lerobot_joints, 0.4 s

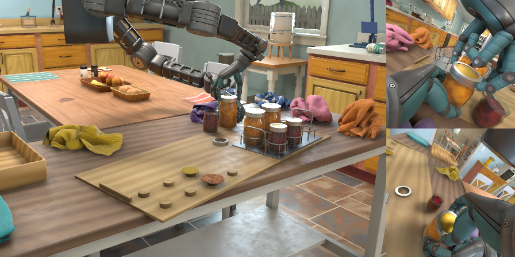R joints 79 23 -100 64 114 -99 -134, 509 -150 133, 0 -1 -100, -100 9 -1, 61, tips 15 9 125, 25 85 125, 7 85 125, -10 40 61. L joints 35 8 -56 61 96 -37 -6, 510 -148 53, -42 -72 -55, -86 50 -1, 67, tips 15 -7 125, 21 -88 126, 5 -89 126, -13 -85 122. Torso joints 466. Base. Camera -42 -1648 496, 25 92 -30, 97 -26 1
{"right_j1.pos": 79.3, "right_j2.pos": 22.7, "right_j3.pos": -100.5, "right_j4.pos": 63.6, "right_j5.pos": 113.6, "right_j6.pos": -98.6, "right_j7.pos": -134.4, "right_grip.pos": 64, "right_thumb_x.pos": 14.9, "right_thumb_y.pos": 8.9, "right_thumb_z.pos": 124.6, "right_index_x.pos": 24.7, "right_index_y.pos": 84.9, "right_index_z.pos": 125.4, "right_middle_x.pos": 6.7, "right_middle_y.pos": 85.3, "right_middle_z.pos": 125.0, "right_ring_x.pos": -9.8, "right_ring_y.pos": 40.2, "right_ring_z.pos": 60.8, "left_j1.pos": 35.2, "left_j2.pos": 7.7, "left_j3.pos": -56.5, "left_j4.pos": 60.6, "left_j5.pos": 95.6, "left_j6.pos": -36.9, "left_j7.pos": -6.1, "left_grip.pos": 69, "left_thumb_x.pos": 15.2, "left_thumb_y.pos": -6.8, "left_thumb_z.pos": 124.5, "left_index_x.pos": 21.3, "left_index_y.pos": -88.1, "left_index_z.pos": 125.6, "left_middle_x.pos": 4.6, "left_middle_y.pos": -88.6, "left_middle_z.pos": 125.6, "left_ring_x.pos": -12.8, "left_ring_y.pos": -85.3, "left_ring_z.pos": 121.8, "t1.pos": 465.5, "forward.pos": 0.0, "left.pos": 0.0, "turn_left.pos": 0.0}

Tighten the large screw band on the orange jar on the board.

{"right_j1.pos": 75.7, "right_j2.pos": 38.7, "right_j3.pos": -95.3, "right_j4.pos": 77.8, "right_j5.pos": 120.7, "right_j6.pos": -72.7, "right_j7.pos": -93.7, "right_grip.pos": 48, "right_thumb_x.pos": 18.6, "right_thumb_y.pos": 51.8, "right_thumb_z.pos": 113.7, "right_index_x.pos": 21.9, "right_index_y.pos": 61.7, "right_index_z.pos": 122.4, "right_middle_x.pos": 5.9, "right_middle_y.pos": 63.2, "right_middle_z.pos": 120.0, "right_ring_x.pos": -9.8, "right_ring_y.pos": 41.2, "right_ring_z.pos": 57.1, "left_j1.pos": 35.2, "left_j2.pos": 7.9, "left_j3.pos": -56.6, "left_j4.pos": 60.8, "left_j5.pos": 95.5, "left_j6.pos": -36.8, "left_j7.pos": -5.8, "left_grip.pos": 53, "left_thumb_x.pos": 16.3, "left_thumb_y.pos": -42.8, "left_thumb_z.pos": 118.5, "left_index_x.pos": 20.3, "left_index_y.pos": -69.1, "left_index_z.pos": 123.6, "left_middle_x.pos": 5.1, "left_middle_y.pos": -77.6, "left_middle_z.pos": 124.4, "left_ring_x.pos": -12.6, "left_ring_y.pos": -80.1, "left_ring_z.pos": 121.7, "t1.pos": 464.9, "forward.pos": 0.0, "left.pos": 0.0, "turn_left.pos": 0.0}
